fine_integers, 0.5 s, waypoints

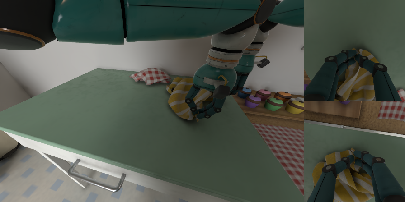R 563 -309 849, 4 0 -100, -100 6 -4, 0, tips 0 -8 146, 12 6 147, -12 6 146. L 432 -147 849, 4 3 -100, 33 94 4, 0, tips 0 9 145, 12 -3 146, -12 -3 146. Base. Head 0 36. Camera 196 0 1061, 81 0 -58, 0 -100 0
56311,-30885,84924,-21324,22729,-439,0,0,-800,14552,1151,636,14686,-1152,623,14594,43204,-14682,84929,5241,30640,580,0,0,889,14542,1152,-318,14561,-1151,-328,14644,0,0,0,-7,6209

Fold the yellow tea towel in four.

54952,-30130,89803,-21221,22626,-817,0,0,1459,13319,1152,-1202,13796,-1152,-956,13795,43988,-12739,89810,9208,29291,450,0,0,-1268,13369,1151,1127,13775,-1152,1437,13702,-9,1,-1,-8,6211
